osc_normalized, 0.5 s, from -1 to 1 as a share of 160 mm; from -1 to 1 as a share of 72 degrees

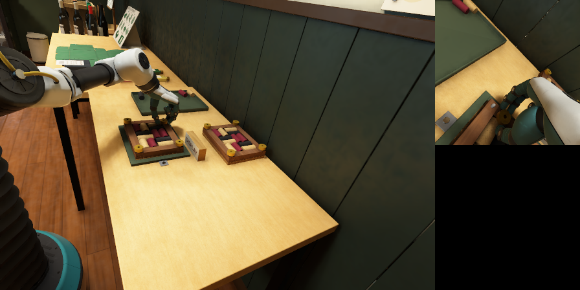R 415 -463 47, 0 0 -100, 78 -63 0, 26, tips 15 25 124, 24 65 126, 6 66 125, -10 40 66, -21 39 59. Base. Camera -270 -738 430, 84 9 -53, 20 -97 15

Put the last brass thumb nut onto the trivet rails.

[0.001, 0.001, 0.013, 0.000, 0.000, 0.000, 0.91, -0.003, 0.017, -0.005, -0.004, -0.023, -0.002, 0.000, -0.021, -0.003, 0.000, 0.000, 0.000, 0.000, 0.000, 0.000, 0.000, 0.000, 0.000]
